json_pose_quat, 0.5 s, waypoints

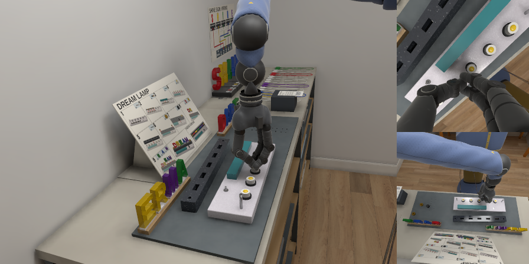R 559 52 948, -1 0 -100, -75 -66 0, 0, tips 0 -3 172, 15 2 175, -15 3 175. Base. Camera 373 836 1392, 37 -84 -39, -92 -37 -9
{"arm": {"position": [0.559, 0.052, 0.948], "rotation": [0.001, -0.911, 0.412, 0.003], "gripper": 0.000, "thumb": [0.000, -0.003, 0.172], "index": [0.015, 0.002, 0.175], "middle": [-0.015, 0.003, 0.175]}, "base": [0.000, 0.000, 0.000]}

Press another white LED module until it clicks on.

{"arm": {"position": [0.558, 0.083, 0.919], "rotation": [0.000, -0.911, 0.412, 0.003], "thumb": [0.000, 0.012, 0.164], "index": [0.015, -0.011, 0.169], "middle": [-0.015, -0.009, 0.170]}, "base": [0.000, 0.000, -0.001]}
